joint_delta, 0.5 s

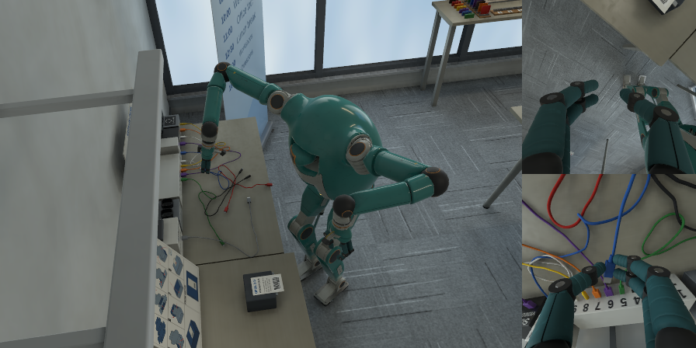R joints 65 101 -64 126 75 -65 1, 395 -404 830, 15 -12 -98, 66 75 1, 9, tips 0 -13 145, 12 14 146, -12 13 146. L joints 84 115 -61 122 -69 82 -60, 361 404 986, 1 -5 -100, 1 -100 5, 30, tips 0 24 145, 12 -23 146, -12 -23 146. Torso joints 431. Base. Camera 1141 1067 2312, -43 -59 -69, -78 62 -5

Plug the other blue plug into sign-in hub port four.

R529376509278619484173491t500505498i500497499m500495498 L500500500500500500500499t500500500i500500500m500499500 B500500500
